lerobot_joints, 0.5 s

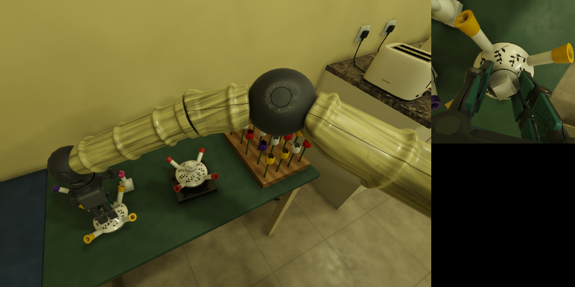R joints 104 2 44 55 -48 -65 -28, 946 43 78, -1 0 -100, -91 41 1, 40. Torso joints 640. Base. Camera 506 108 706, 37 -58 -72, -82 -57 3
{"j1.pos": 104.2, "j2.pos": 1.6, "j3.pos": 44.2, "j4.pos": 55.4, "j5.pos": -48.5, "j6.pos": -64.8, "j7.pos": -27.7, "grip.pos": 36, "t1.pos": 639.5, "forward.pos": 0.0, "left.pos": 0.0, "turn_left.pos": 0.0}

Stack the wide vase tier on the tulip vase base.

{"j1.pos": 111.1, "j2.pos": 10.8, "j3.pos": 43.8, "j4.pos": 65.6, "j5.pos": -43.6, "j6.pos": -67.2, "j7.pos": -16.9, "grip.pos": 27, "t1.pos": 639.8, "forward.pos": 0.0, "left.pos": 0.0, "turn_left.pos": 0.0}
